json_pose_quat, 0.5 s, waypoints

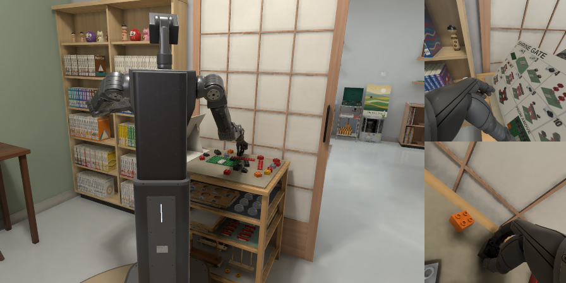R 606 -444 31, 0 0 -100, 80 -60 0, 29, tips 13 17 105, 20 59 106, 6 59 106, -8 34 56, -18 33 50. L 588 119 218, -38 -53 -76, -88 45 13, 81, tips 13 10 103, 18 -89 104, 3 -90 105, -11 -90 102, -24 -88 86. Base. Camera -1167 -127 578, 96 -7 -25, -6 -100 3
{"right": {"position": [0.606, -0.444, 0.031], "rotation": [0.002, 0.893, 0.450, 0.000], "gripper": 0.029, "thumb": [0.013, 0.017, 0.105], "index": [0.020, 0.059, 0.106], "middle": [0.006, 0.059, 0.106], "ring": [-0.008, 0.034, 0.056], "little": [-0.018, 0.033, 0.050]}, "left": {"position": [0.588, 0.119, 0.218], "rotation": [0.326, 0.510, -0.786, 0.127], "gripper": 0.081, "thumb": [0.013, 0.010, 0.103], "index": [0.018, -0.089, 0.104], "middle": [0.003, -0.090, 0.105], "ring": [-0.011, -0.090, 0.102], "little": [-0.024, -0.088, 0.086]}, "base": [0.000, 0.000, 0.000]}

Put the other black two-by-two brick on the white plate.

{"right": {"position": [0.605, -0.443, 0.033], "rotation": [0.002, 0.892, 0.452, 0.000], "gripper": 0.012, "thumb": [0.015, 0.041, 0.098], "index": [0.019, 0.047, 0.102], "middle": [0.005, 0.048, 0.101], "ring": [-0.008, 0.034, 0.052], "little": [-0.017, 0.033, 0.047]}, "left": {"position": [0.587, 0.119, 0.218]}}
